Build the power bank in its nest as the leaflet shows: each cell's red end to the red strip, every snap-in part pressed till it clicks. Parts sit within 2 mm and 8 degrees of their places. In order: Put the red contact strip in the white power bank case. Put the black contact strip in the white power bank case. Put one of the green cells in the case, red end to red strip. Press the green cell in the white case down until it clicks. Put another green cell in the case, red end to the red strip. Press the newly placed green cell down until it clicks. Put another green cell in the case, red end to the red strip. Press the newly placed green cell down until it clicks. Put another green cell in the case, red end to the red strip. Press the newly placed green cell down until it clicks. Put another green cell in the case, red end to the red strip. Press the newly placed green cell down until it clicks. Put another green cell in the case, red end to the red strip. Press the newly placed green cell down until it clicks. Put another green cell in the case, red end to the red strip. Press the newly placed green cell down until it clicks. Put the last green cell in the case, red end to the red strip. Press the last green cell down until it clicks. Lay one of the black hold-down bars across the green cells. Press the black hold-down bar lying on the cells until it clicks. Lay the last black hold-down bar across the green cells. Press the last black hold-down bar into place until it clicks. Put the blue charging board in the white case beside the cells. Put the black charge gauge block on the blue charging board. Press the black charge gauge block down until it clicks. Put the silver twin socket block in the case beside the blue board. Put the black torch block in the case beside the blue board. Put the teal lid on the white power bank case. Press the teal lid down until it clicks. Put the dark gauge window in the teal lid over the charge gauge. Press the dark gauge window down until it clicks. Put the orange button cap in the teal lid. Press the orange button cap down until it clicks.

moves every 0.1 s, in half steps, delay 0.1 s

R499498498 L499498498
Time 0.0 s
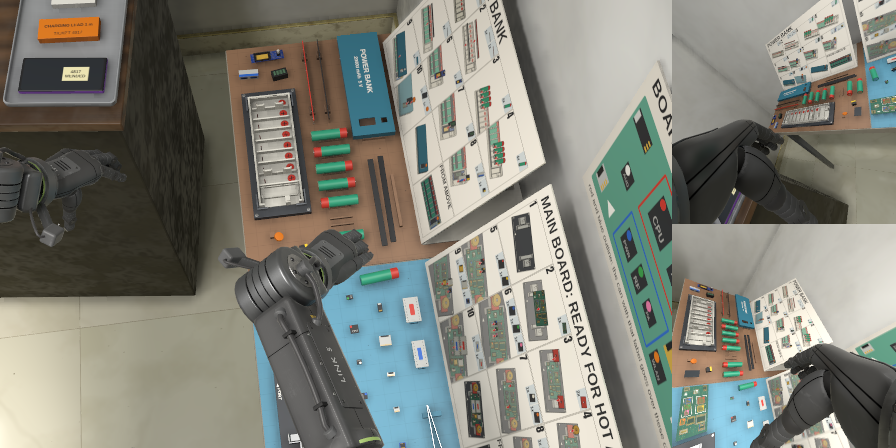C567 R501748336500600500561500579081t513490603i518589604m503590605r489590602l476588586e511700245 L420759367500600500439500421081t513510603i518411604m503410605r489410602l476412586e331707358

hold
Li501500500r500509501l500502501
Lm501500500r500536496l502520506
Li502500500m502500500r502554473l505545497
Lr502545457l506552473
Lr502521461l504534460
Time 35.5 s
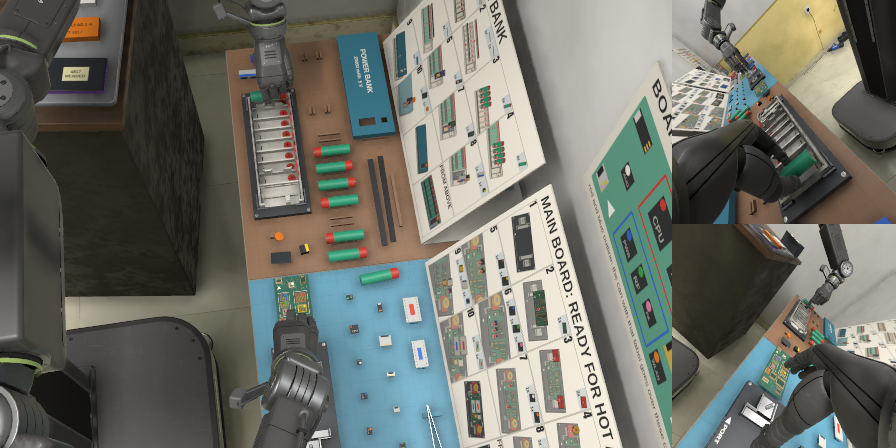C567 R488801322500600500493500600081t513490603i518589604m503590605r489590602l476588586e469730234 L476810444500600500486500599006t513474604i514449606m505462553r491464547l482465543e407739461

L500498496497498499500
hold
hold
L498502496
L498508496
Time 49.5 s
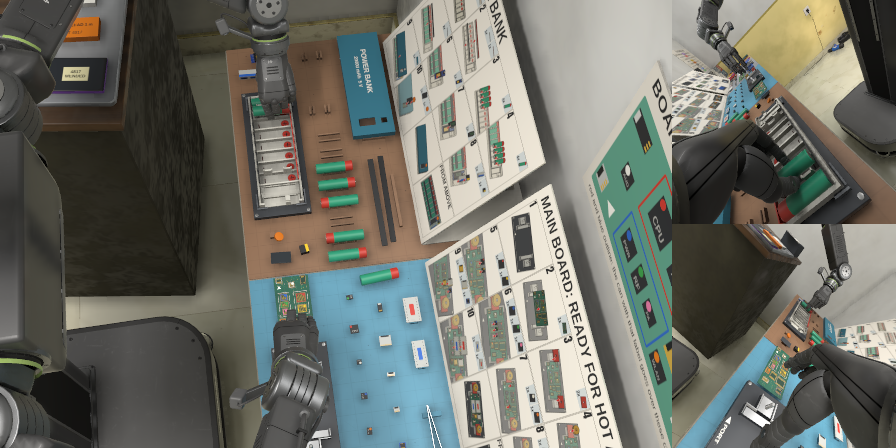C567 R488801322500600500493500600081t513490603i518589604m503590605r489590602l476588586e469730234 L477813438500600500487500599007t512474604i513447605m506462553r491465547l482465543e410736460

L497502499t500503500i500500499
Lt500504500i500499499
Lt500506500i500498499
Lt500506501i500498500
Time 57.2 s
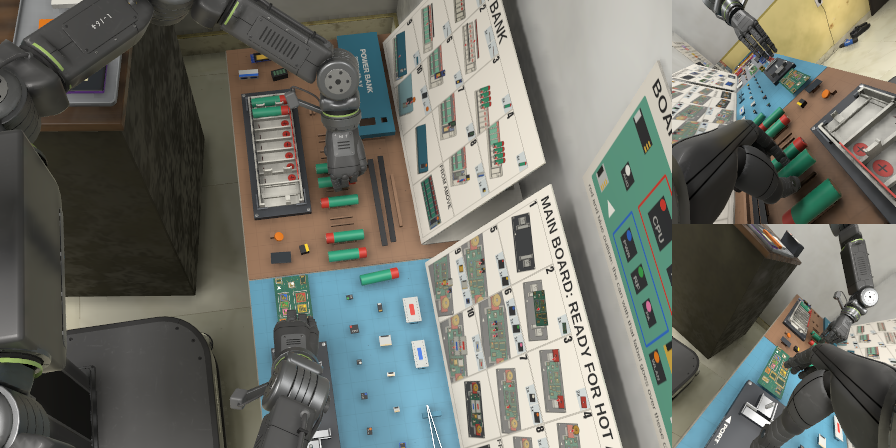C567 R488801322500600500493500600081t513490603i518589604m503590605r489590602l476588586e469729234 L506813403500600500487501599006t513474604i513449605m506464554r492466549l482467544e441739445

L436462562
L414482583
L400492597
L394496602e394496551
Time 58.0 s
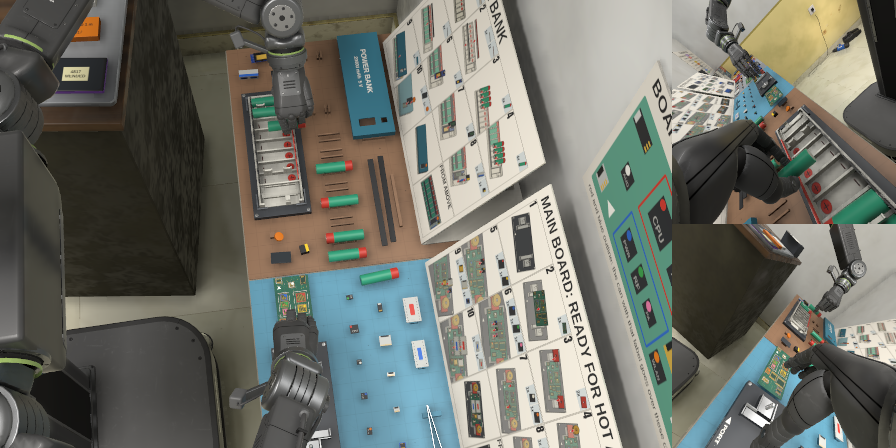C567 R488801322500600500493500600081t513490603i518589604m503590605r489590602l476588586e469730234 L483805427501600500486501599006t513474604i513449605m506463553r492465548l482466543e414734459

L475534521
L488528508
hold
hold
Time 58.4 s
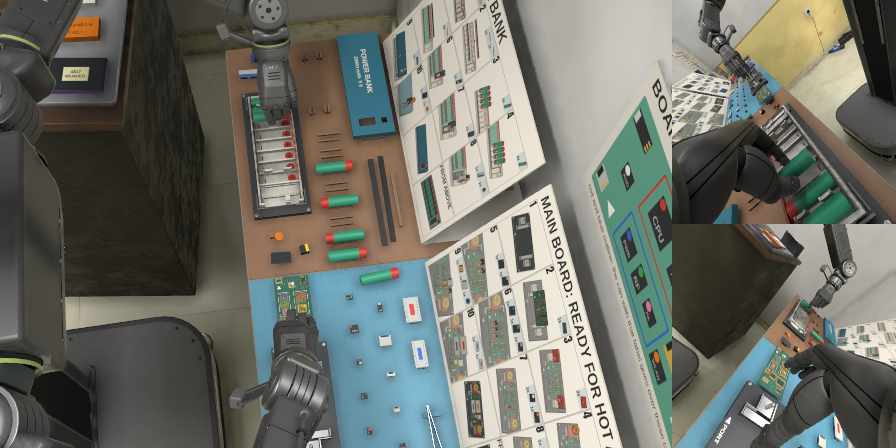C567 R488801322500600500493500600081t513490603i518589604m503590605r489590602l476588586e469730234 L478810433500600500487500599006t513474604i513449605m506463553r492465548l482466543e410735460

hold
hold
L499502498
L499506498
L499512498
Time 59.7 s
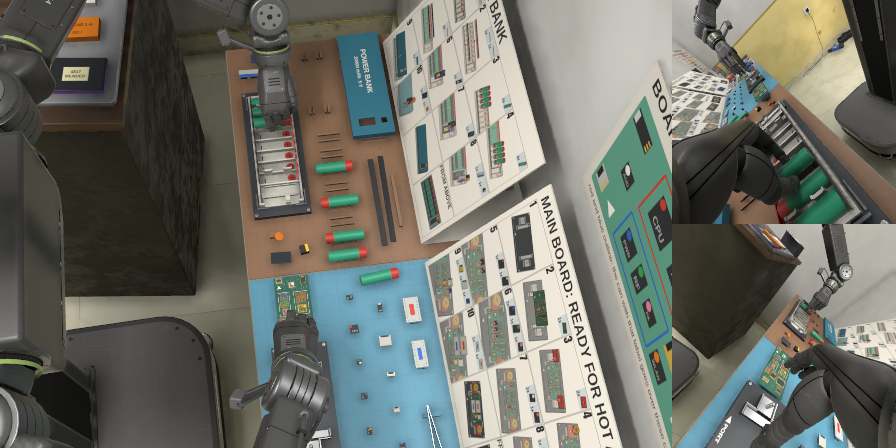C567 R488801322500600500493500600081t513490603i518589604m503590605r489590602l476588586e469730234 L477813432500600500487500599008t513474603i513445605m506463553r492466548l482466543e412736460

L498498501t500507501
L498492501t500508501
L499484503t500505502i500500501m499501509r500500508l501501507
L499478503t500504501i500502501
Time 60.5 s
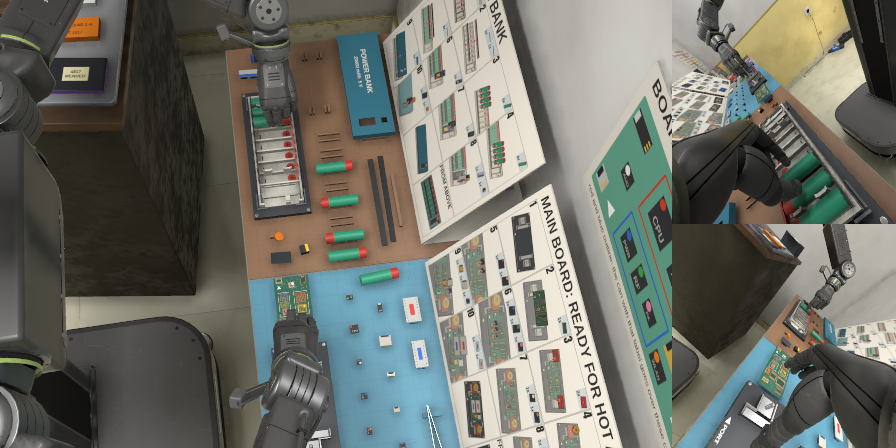C567 R488801322500600500493500600081t513490603i518589604m503590605r489590602l476588586e469730234 L478810433500600500487500599010t513478605i513447606m505464562r492466555l482467550e410735460

Lt500495500i501505500m500500501r500501500l500499500
Lt500497501l500499500
Lt500499501i500502501m500500501l500500501
Lt500496500i500504500
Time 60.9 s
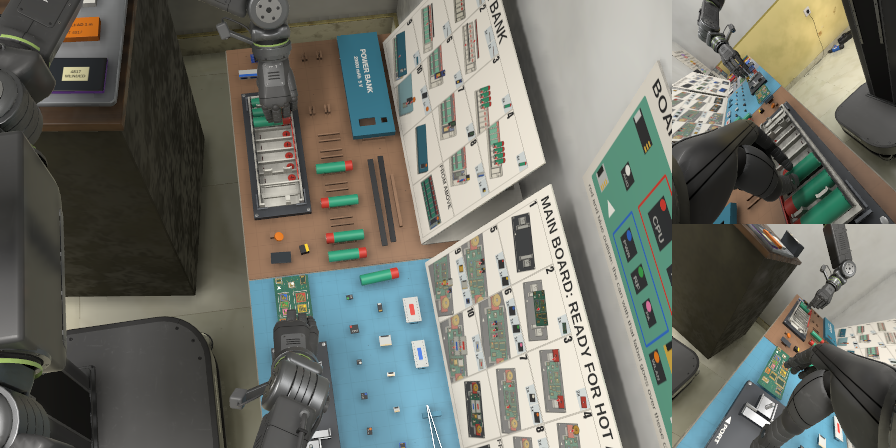C567 R488801322500600500493500600081t513490603i518589604m503590605r489590602l476588586e469730234 L478810433500600500487500599001t513472604i514453605m505464563r492467555l482467550e410735460

Lt500494500i500505500
hold
Lt500495500
L499506498t500496499i501505499m500500499r500499500l500500499
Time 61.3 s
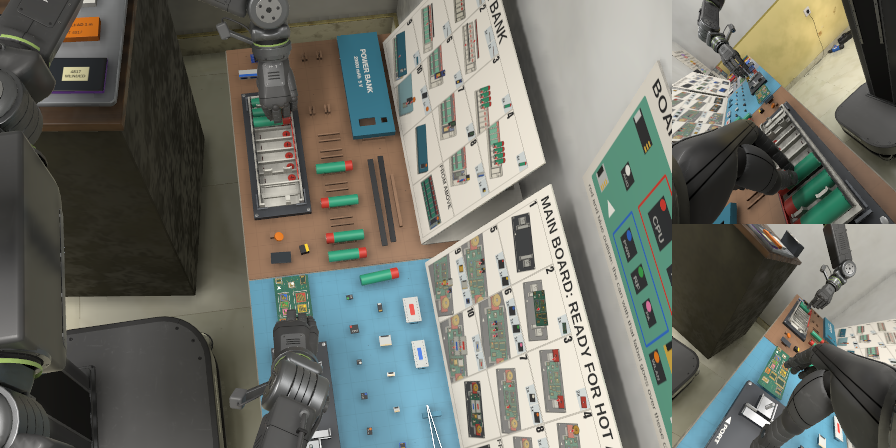C567 R488801322500600500493500600081t513490603i518589604m503590605r489590602l476588586e469730234 L478810433500600500487500599000t513467605i514457605m505464563r492467556l482467551e410735460

L498516496t501494498i501505498m500500498r500499498l500500498
L498522496m500500498r500500498
L497526499t501494498i501507498m500500497r500500497l500500498
Lt501491497i502510496
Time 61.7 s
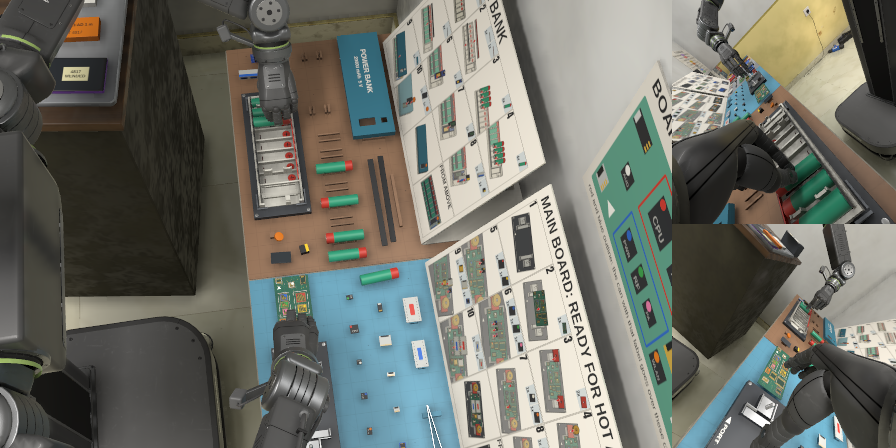C567 R488801322500600500493500600081t513490603i518589604m503590605r489590602l476588586e469730234 L478811433500600500487500599000t513466605i514458605m505464561r492466554l482467549e411736460

L496518502500500500500m500500498l500499498
L496512502m500500498r500499499
hold
Lr500499499
Li500510496
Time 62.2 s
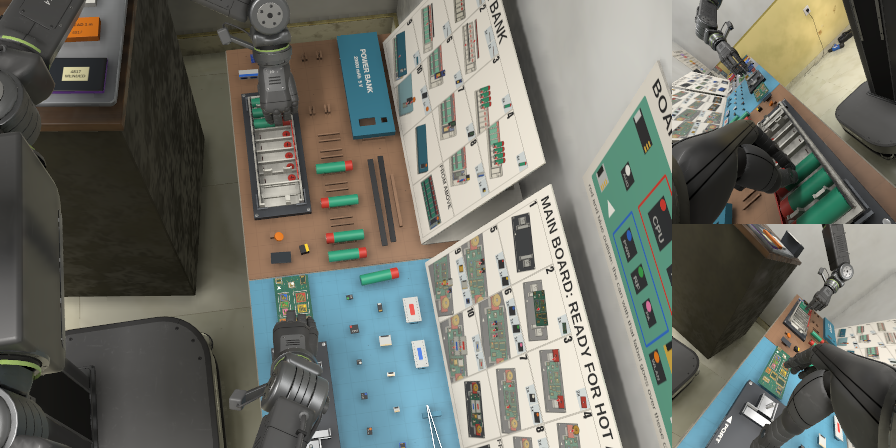C567 R488801322500600500493500600081t513490603i518589604m503590605r489590602l476588586e469730234 L478812432501600500487500599000t513467605i516458605m505464558r492465552l482466547e412736460

L496510502
L496494502
L498476501e495486503
L507460497l500500499
L518452487i501508497
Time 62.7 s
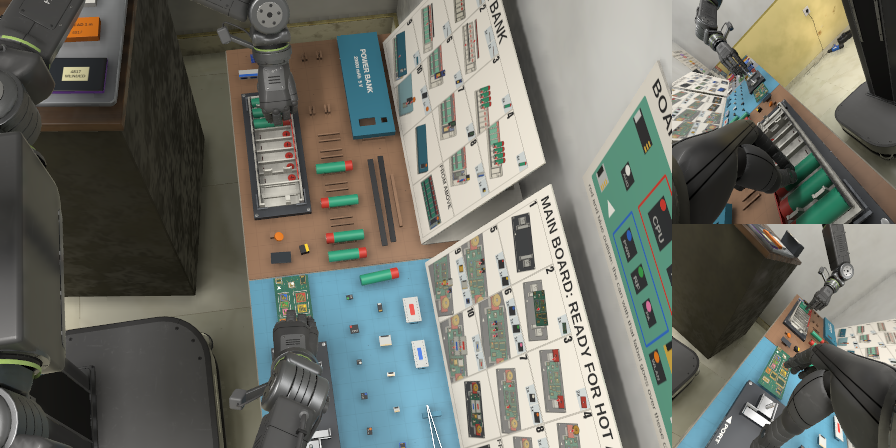C567 R488801322500600500493500600081t513490603i518589604m503590605r489590602l476588586e469730234 L478812433500600500487500599000t512466605i514458605m505464558r492465551l482466547e411736460

L543462469t501497498i501502499m500500501l501500500
L569478449t500507500i499491501m500500503r499500502l501501502
L593492435t500513500i498484500m500500505l500501503
L608496429500498500500t500513500i498484500l500501502e609500454
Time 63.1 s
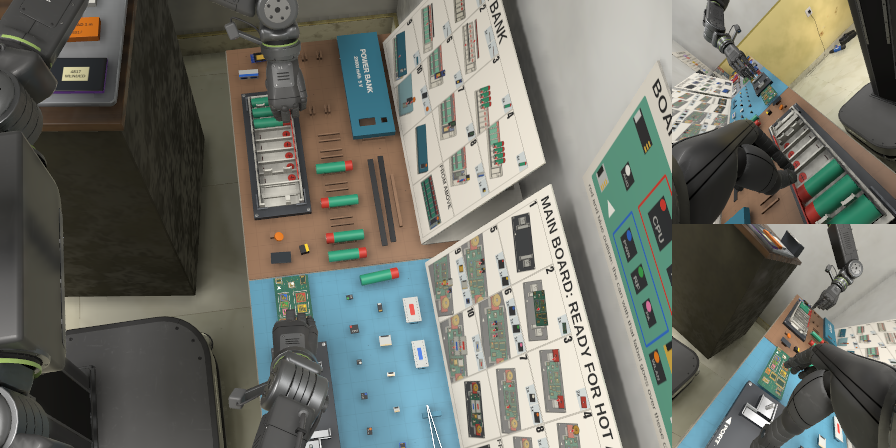C567 R487801322500600500493500600081t513490603i518589604m503590605r489590602l476588586e469730234 L483806429500600500487500599000t512467604i514457605m505464559r492465552l482466546e415734459

L610498425r500500502l500500501e609500446
L607498427l500500502
L588504438
L566512453r500501501
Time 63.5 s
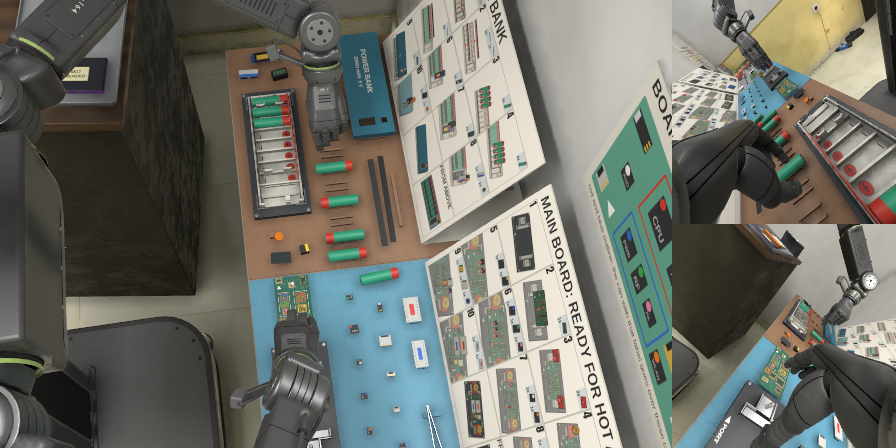C567 R488801322500600500493500600081t513490603i518589604m503590605r489590602l476588586e469730234 L500806418499600500487500599015t512480604i512441605m505464563r491465554l482467549e432734451

L539524470
L519532484
L506524495
L501514497
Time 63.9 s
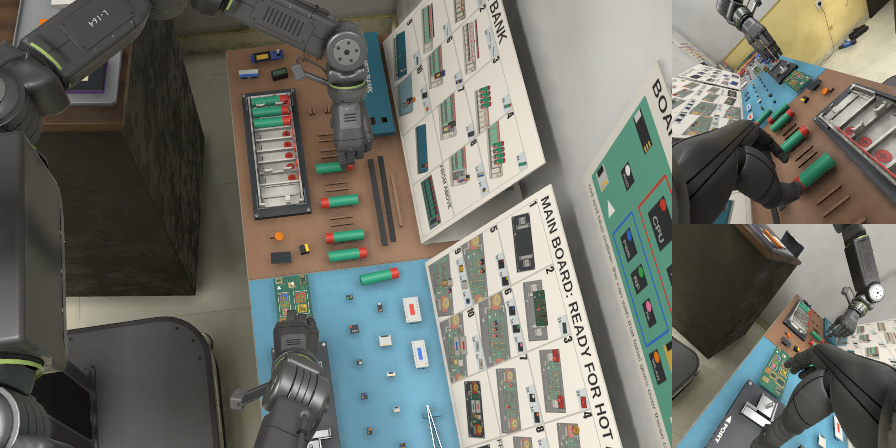C567 R488801322500600500493500600081t513490603i518589604m503590605r489590602l476588586e469730234 L509809412499600500487500599016t512480604i512441605m505464563r491466555l482467550e441737445

hold
hold
hold
L484500499
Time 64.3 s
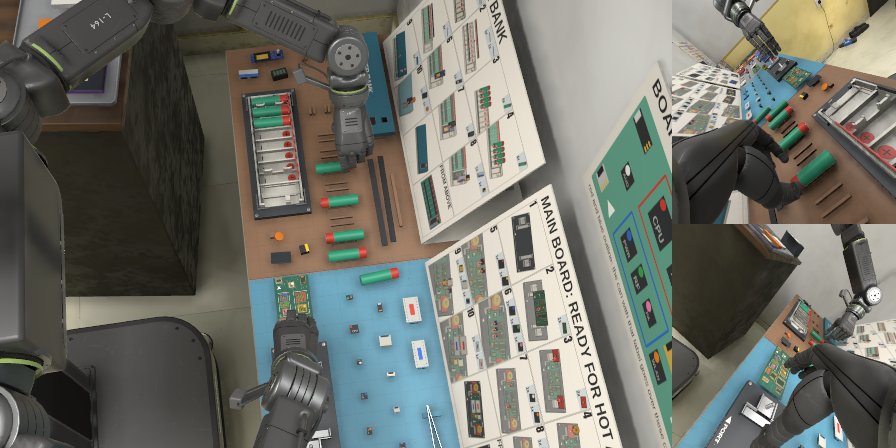C567 R488801322500600500493500600081t513490603i518589604m503590605r489590602l476588586e469730234 L510811412500600500487500599016t512480604i512441605m505464563r491466555l482467550e441738444

L472498498
L470498497500498500500
L477500498
L486510498
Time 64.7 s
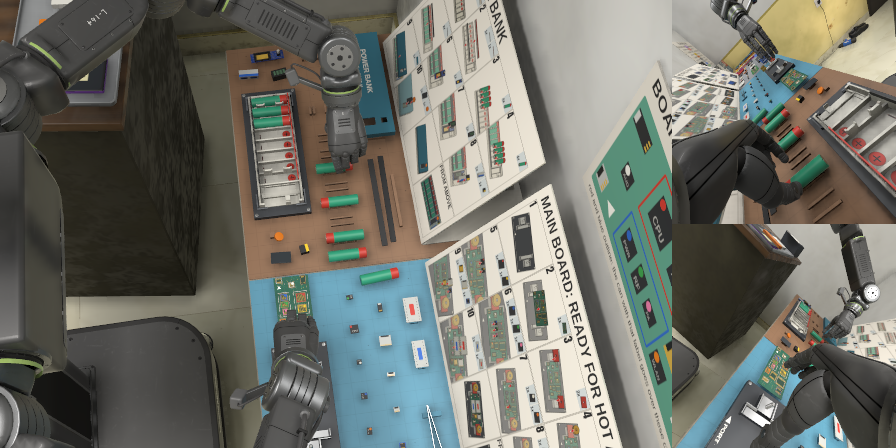C567 R488801322500600500493500600081t513490603i518589604m503590605r489590602l476588586e469730234 L506811411500600500486500599016t512480604i512441605m505464563r491466555l482467550e439738446

L492522497
L496532497e509514491
L497538499t500498500i500503500e515518489
L497530499t500496500i500505500
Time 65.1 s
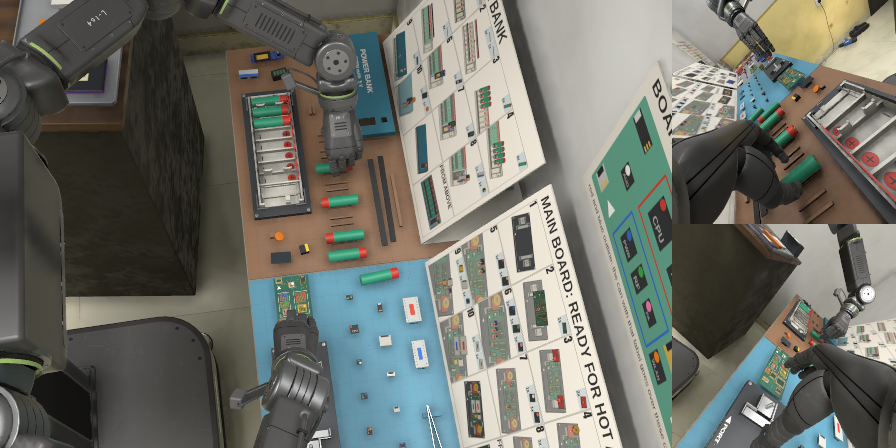C567 R488801322500600500493500600081t513490603i518589604m503590605r489590602l476588586e469730234 L505814411500600500486500599016t512480604i512441605m505464563r491466555l482467550e438739447

L498520501i500505500
L497510499t500496500i500505500
L497504499t500497500i500505500
Lt500497500i501505500
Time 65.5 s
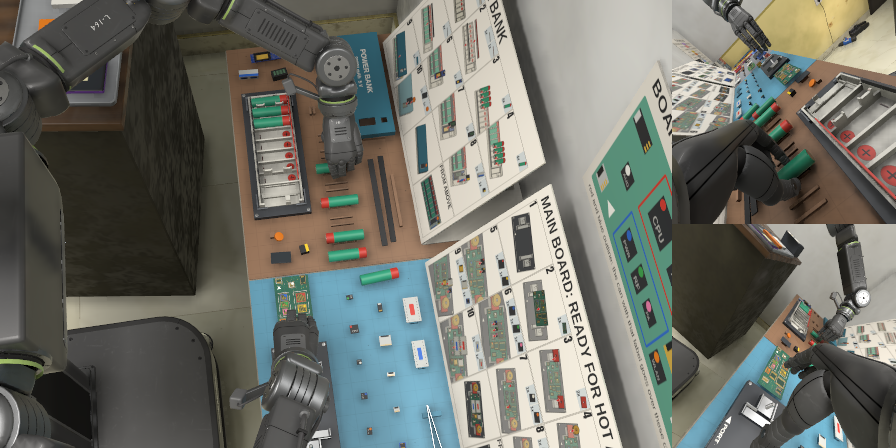C567 R488801322500600500493500600081t513490603i518589604m503590605r489590602l476588586e469730234 L505818411500600500486500599009t512476604i513446605m505464562r491466555l482467550e439741446

Lt501500500i500502499
Lt501494499i501507498m500500499l501500499
Lt501489497i502512496m500500497r500500497l501500498
Lt501485495i502514495
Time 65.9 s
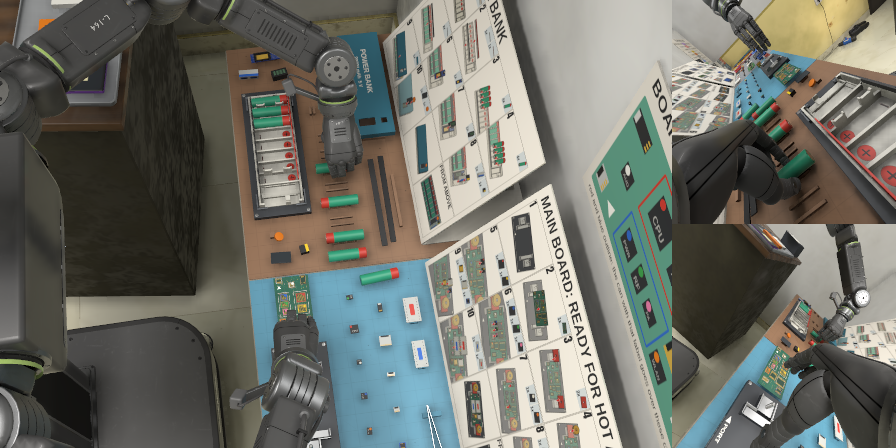C567 R488801322500600500493500600081t513490603i518589604m503590605r489590602l476588586e469730234 L505818411500600500486500599007t513475604i513449605m505464562r491466555l482467549e440741446

Lm500500497l501500498
Lt501485495i502514495m500500497r500500498l501500498
Lr500500498
L497494499m500500497r500500498l500500498
L497476499
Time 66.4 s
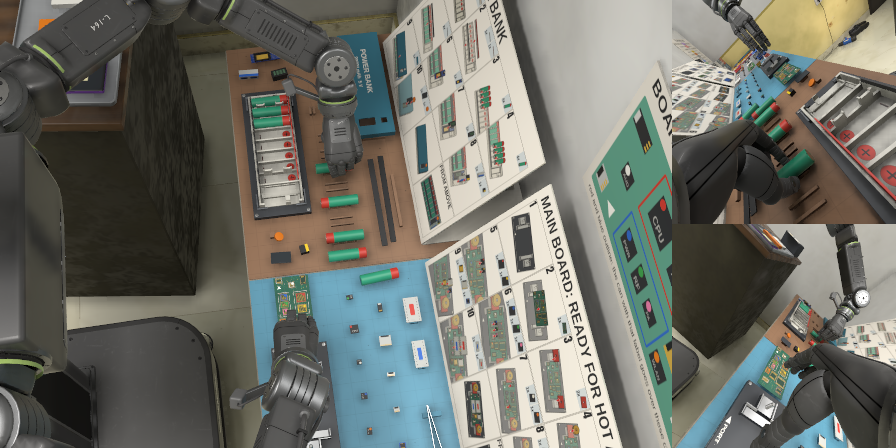C567 R488801322500600500493500600081t513490603i518589604m503590605r489590602l476588586e469730234 L505818411500600500486500599006t513474604i513449605m505463558r492466552l483467547e439741446

L497454499m500500497r500500498l500500498
L489432505
L476424514
L446438530m500499498r500499498l500499499e445462538
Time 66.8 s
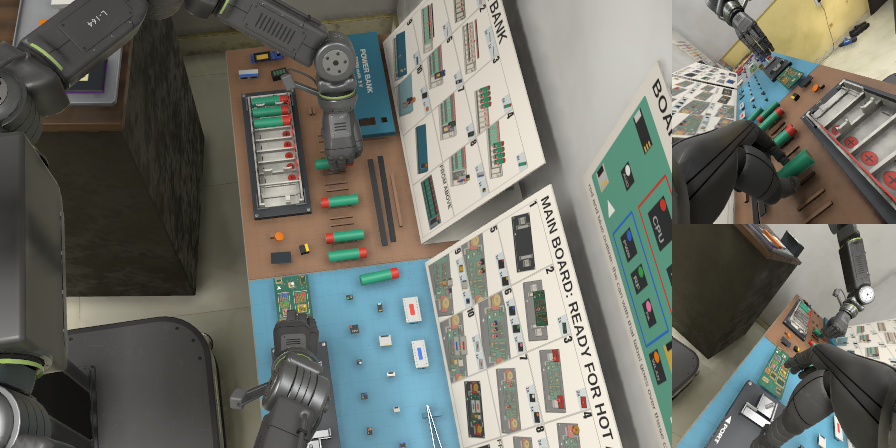C567 R488801322500600500493500600081t513490603i518589604m503590605r489590602l476588586e469730234 L505813412500600500486500599006t512474604i513449605m505463555r492466550l482467545e438738447

L416462547
L389482560
L377494568
L387504561t502486496r500499499l500499499
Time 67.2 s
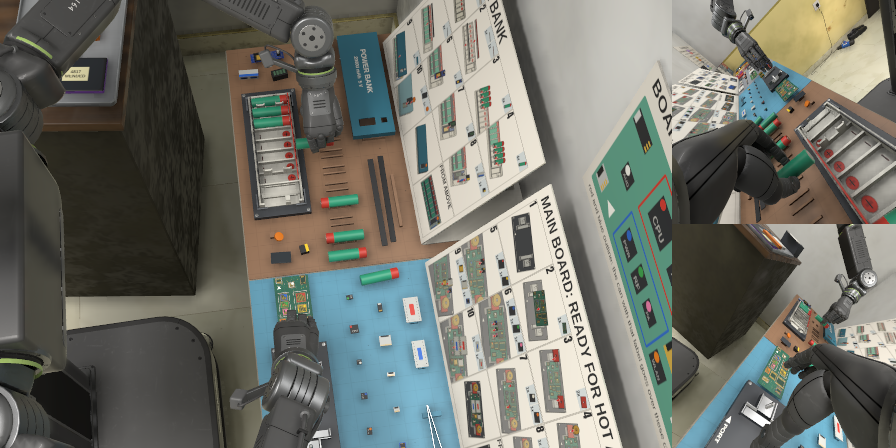C567 R488801322500600500493500600081t513490603i518589604m503590605r489590602l476588586e469729234 L494805418501600500486500599006t512474604i513449605m505462553r492466548l482466544e426733455

L410512548
L443526529
L471534514
L488530503
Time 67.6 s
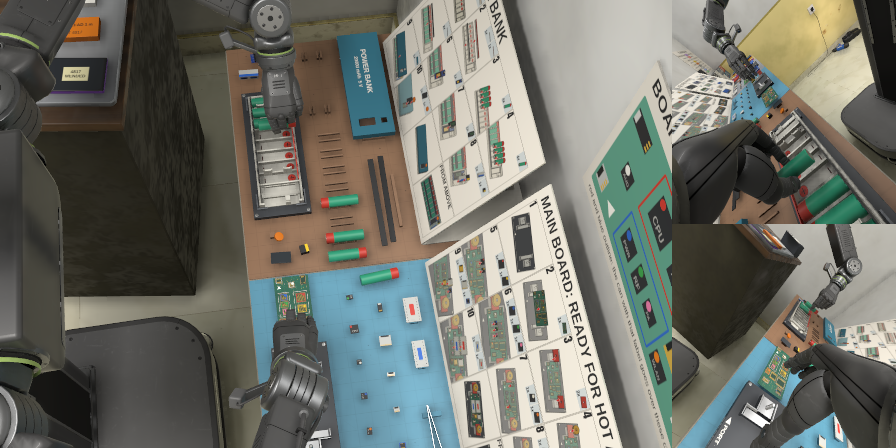C567 R488801322500600500493500600081t513490603i518589604m503590605r489590602l476588586e469729234 L479806427501600500486500599006t513474604i513449605m505462553r492465547l482465543e411734460

hold
hold
hold
hold
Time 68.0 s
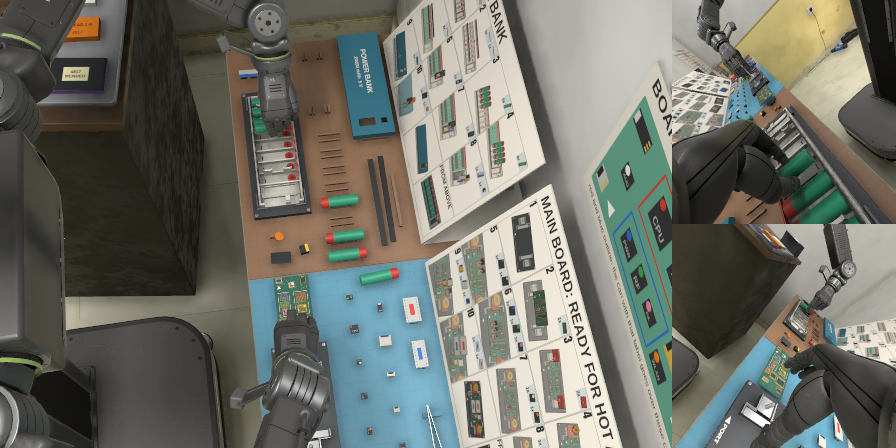C567 R488801322500600500493500600081t513490603i518589604m503590605r489590602l476588586e469729234 L478810427500600500486500599006t513474604i513449605m505462553r492465547l482465543e411735460

L497498499
hold
L497498499500502500500
L496498497500504500500
L498502496
L498506496
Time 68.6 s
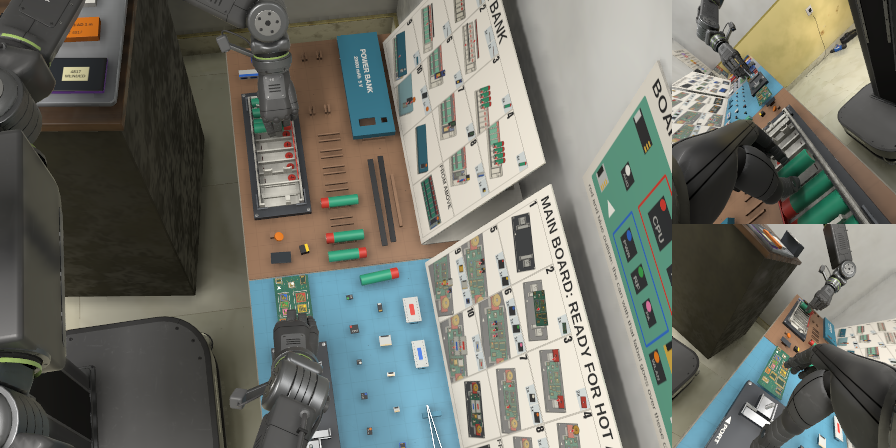C567 R488801322500600500493500600081t513490603i518589604m503590605r489590602l476588586e469729234 L478810427500600500487500599006t513474604i513449605m505462553r492465547l482465543e412735460

L499512498
L499514498t501489497i502511497r500499500
L499512498t500496499i500504499r500499500
Lt500501500i500499500r500501500
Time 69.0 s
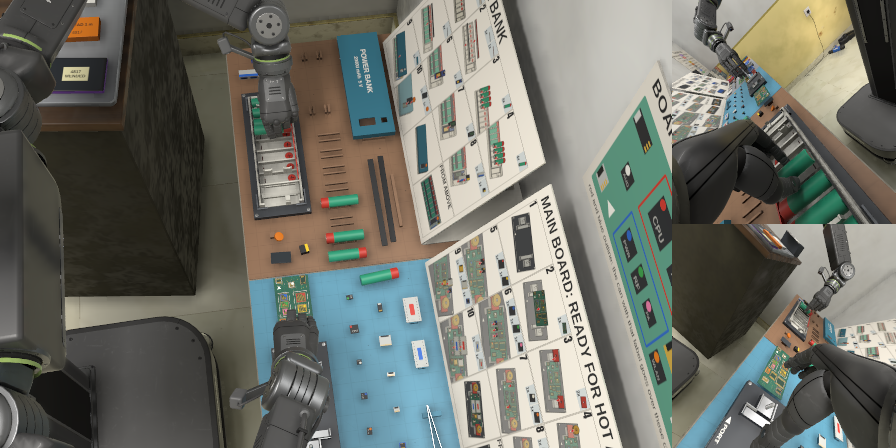C567 R488801322500600500493500600081t513490603i518589604m503590605r489590602l476588586e469729234 L478812427500600500487500599007t513475604i513449605m505462553r492465547l482465543e412736460

L497504499t500502500r500501500
Lt500503500i500499499
Lt500504500i500499499
Lt500505501i500499500
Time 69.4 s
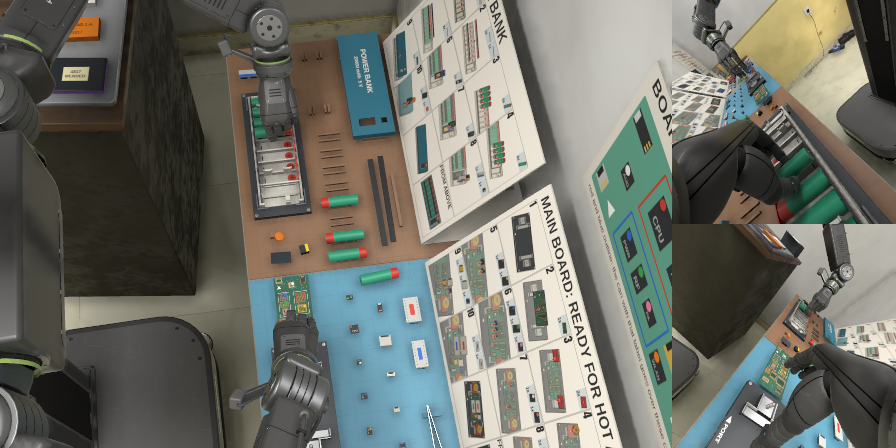C567 R488801322500600500493500600081t513490603i518589604m503590605r489590602l476588586e469729234 L478813427500600500487500599008t513474604i513446606m505462553r492465547l482465543e413736460

Lt500506501i500499500
L498498501t500507501
L498492501t500508501
L499484503t500505501i500503500m500501510r500501508l501502507e501488502
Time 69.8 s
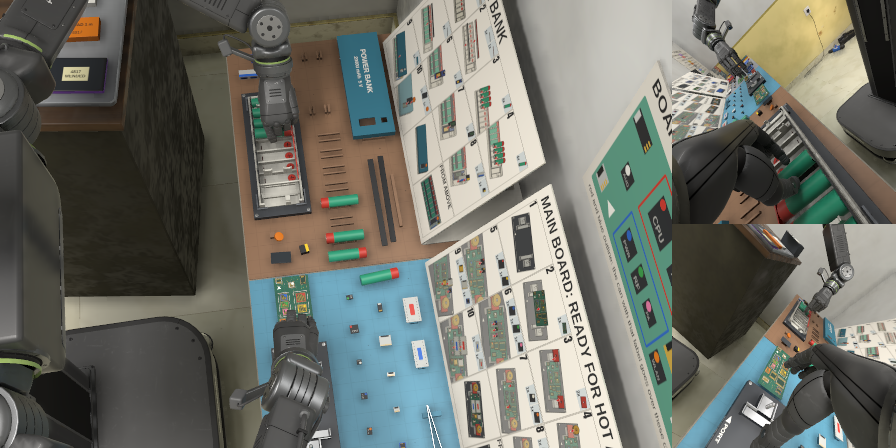C567 R488801322500600500493500600081t513490603i518589604m503590605r489590602l476588586e469729234 L478813427500600500487500599009t513475603i513444605m505462553r492465547l482465543e413736460

L497478504i500504500
L499478503i500504500
L498482501t500499500i500502500l500500502
Lt500493499i501504499m500500499
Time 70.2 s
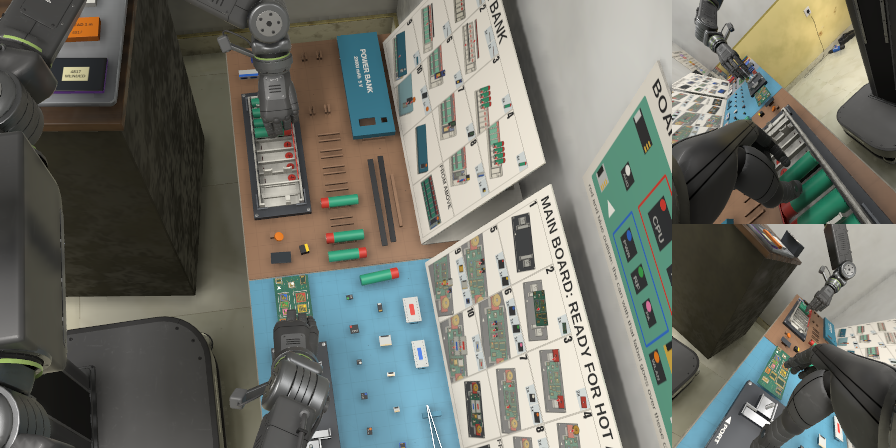C567 R488801322500600500493500600081t513490603i518589604m503590605r489590602l476588586e469730234 L478810427500600500487500599011t513479604i513447605m505464562r492466555l483467549e412735460

Lt500498500i500502500m500500499
Lt500496500i501504500m499500500
Lt500497501i500503501m500500501
Li500504500
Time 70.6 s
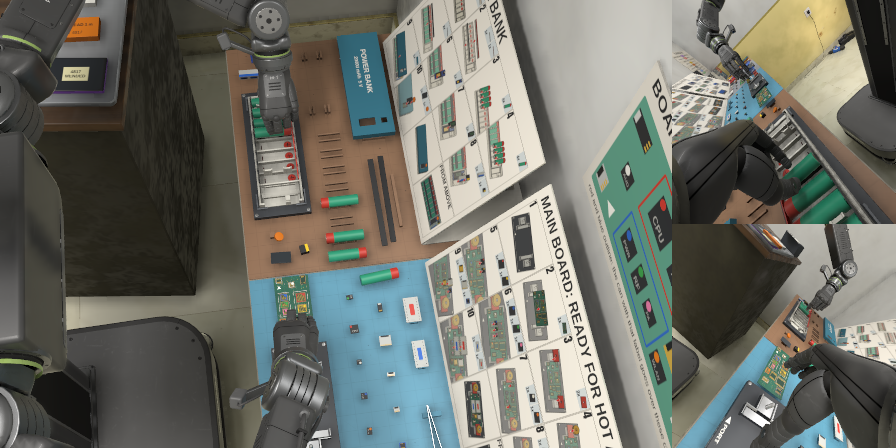C567 R488801322500600500493500600081t513490603i518589604m503590605r489590602l476588586e469730234 L478809428500600500487500599006t513475604i514451605m505464562r492466555l482467550e412734460

L499498498t500496500i500505500
Lt500494500i501506500
Lt500494500
L499500498t500495500
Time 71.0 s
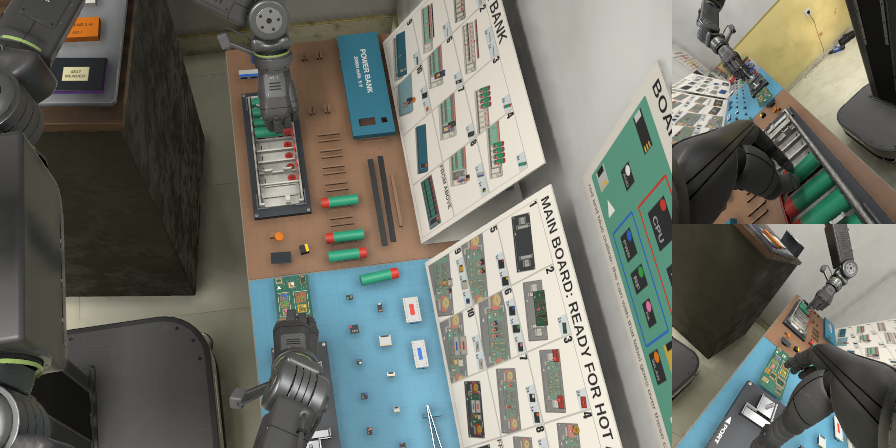C567 R488801322500600500493500600081t513490603i518589604m503590605r489590602l476588586e469730234 L478809428500600500487500599000t513470605i514456606m505464563r492466555l482467550e412734460

L499508498t500494500
L497516499t500494498i500504499m500500499
L497522499m500500498r500500498l500500498
L497524499i500503499
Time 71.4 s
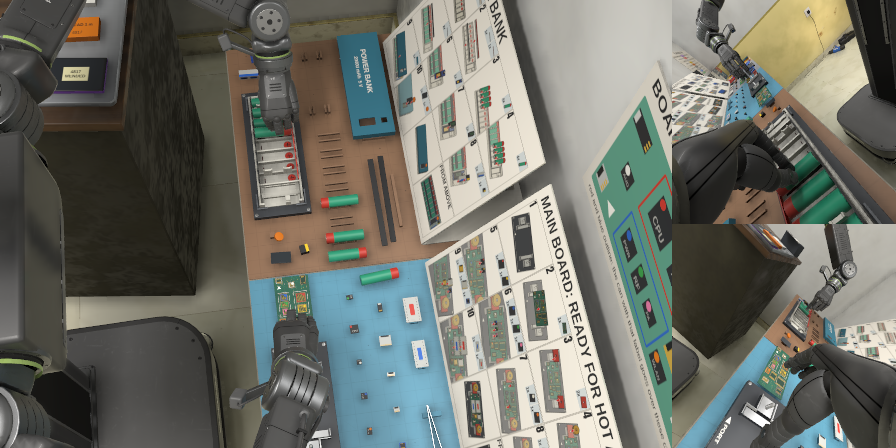C567 R488801322500600500493500600081t513490603i518589604m503590605r489590602l476588586e469730234 L478810427500600500487500599000t513467605i514458605m505464562r492466555l482467550e412735460

L498522501t501491497i502511496m500500498
Lm500500498r500500498l500499499
Lm500500498l500499499
Lm500500498l500499498
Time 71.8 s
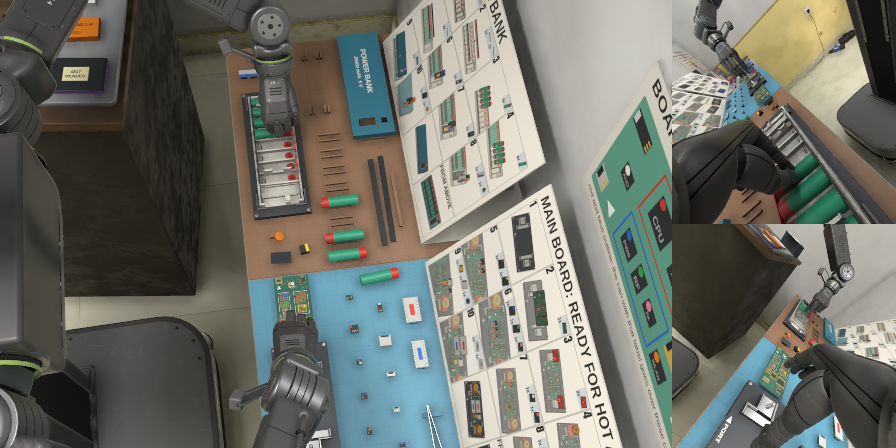C567 R488801322500600500493500600081t513490603i518589604m503590605r489590602l476588586e469730234 L478813427500600499487501599000t513467605i514458605m505463560r492466553l482467548e413736460

Lm500500498
Lr500499499
L496506502
L496488502
L498468501500496500500
L502456495500484500500t501493498i501505498
